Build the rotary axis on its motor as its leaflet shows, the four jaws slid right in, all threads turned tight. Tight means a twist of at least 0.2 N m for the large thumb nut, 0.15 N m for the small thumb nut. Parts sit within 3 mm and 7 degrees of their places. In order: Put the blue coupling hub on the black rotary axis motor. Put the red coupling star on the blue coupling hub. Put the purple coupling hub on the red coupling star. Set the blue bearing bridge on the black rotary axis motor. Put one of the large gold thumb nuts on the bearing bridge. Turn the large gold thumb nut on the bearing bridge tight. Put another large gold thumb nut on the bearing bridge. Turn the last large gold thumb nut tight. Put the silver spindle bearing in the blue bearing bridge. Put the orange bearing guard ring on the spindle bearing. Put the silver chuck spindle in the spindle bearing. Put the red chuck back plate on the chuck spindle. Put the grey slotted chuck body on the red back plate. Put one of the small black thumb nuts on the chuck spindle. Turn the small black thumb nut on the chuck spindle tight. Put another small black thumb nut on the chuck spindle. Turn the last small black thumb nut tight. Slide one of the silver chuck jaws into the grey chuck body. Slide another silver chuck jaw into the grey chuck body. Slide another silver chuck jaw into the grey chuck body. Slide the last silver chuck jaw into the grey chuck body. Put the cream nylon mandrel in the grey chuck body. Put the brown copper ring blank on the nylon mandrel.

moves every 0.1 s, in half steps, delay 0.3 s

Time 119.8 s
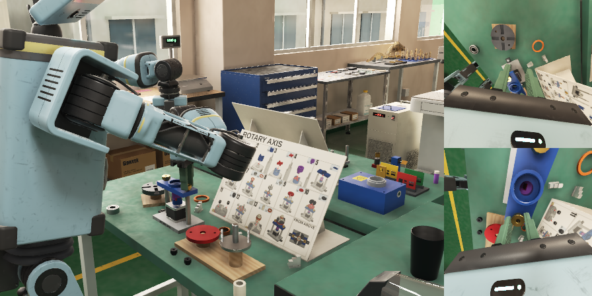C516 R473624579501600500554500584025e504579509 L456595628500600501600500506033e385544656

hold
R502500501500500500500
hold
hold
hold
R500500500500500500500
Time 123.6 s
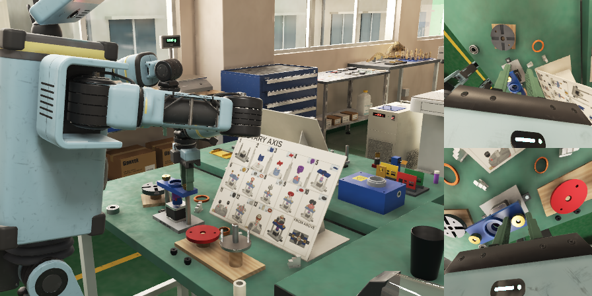C516 R473624579502600500561499421032e511554514 L456595628500600501600500506033e385544656

R500500500501390498500
R500500500501392498500e500482506
R500500500500420500500
R498500499500462500500
R500500500
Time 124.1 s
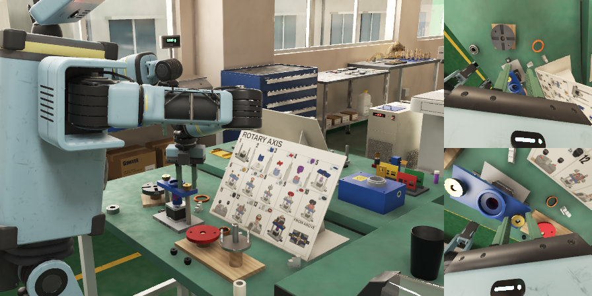C516 R473624579502600500600498509032e511550515 L456595628500600501600500506033e385544656

R500500500500500500486
hold
hold
hold
hold
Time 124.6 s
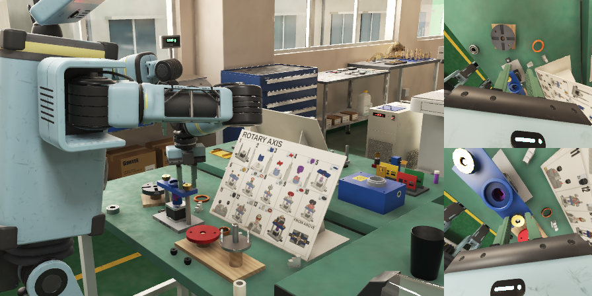C516 R473624579502600500597498526026e511549515 L456595628500600501600500506033e385544656

hold
R500500500500544500504
R500500500500590500500
R500500500499608502500e499510496
R500500500499608502500
R500500500499608502500
R500500500499608502500
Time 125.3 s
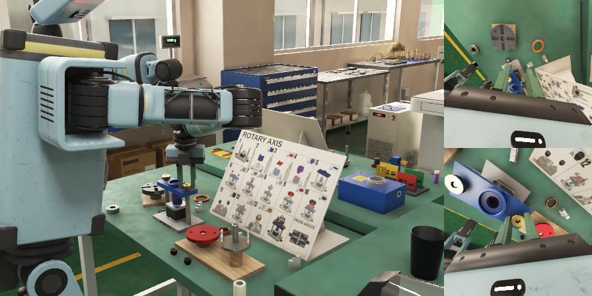C516 R473624579502600500597498474026e511551515 L456595628500600501600500506033e385544656

R500500500500608500500
R500500500502610501500e501512496
R502500501502610501500
R502500501499608502500
R501500502501608502500
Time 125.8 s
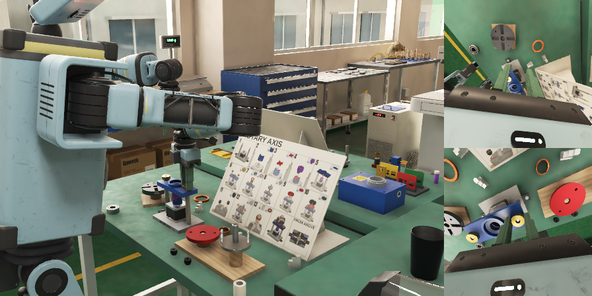C516 R473624579502600500530500405026e511555513 L456595628500600501600500506033e385544656

R501500502502610501500
R501500502500610500500e497514497
R501500502500608500500
R501500502500608500500
R501500502501608502500
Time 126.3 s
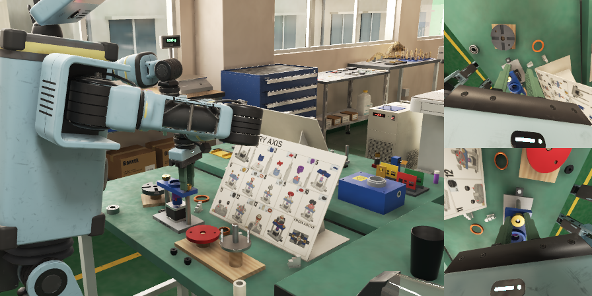C516 R473625579502600500435501424025e511560512 L456595628500600501600500506033e385544656

R501500502501608502500
R501500502501610502500e497516495
R503500503500610500500
R503500503500608500500
R503500503502608501500
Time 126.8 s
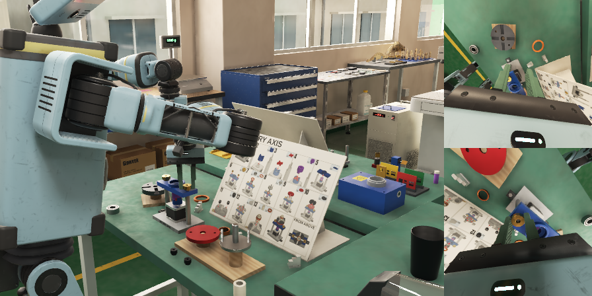C516 R473625579502600500401502514025e509565511 L456595628500600501600500506033e385544656

R503500503502610501500
R503500503502610501500e493520494
R503500503502610501500
R503498503502608501500
R505498504502608501500
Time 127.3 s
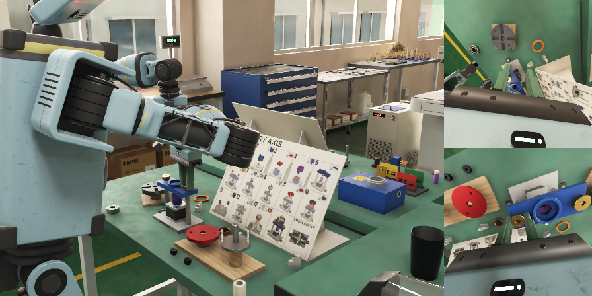C516 R473625579502600500459501591025e507572510 L456595628500600501600500506033e385544656

R505498504502610501500e490524493
R505498504502602501500
R505498504502564499500
R506498502502524499500
hold
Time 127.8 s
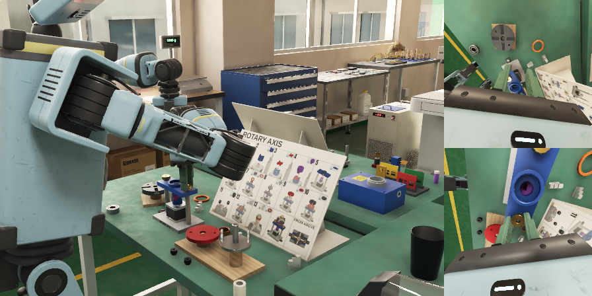C516 R473625579501600500553500585025e504579509 L456595628500600501600500506033e384544656

hold
R500500500500500500500
hold
hold
hold
R502500501500498500510
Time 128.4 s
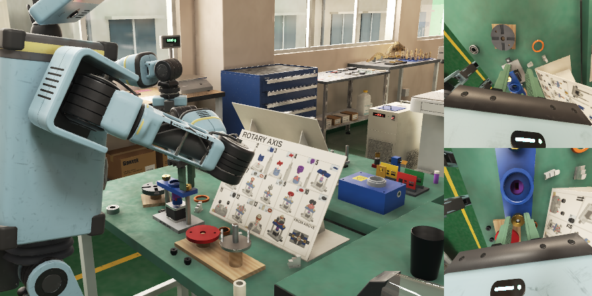C516 R473625579501600500562499578025e504580508 L456595628500600501600500506033e385544656

R502500501500500500507
R500500500500498500500
R500500500501464498500
R501498502501420498500
R501498502501396498500
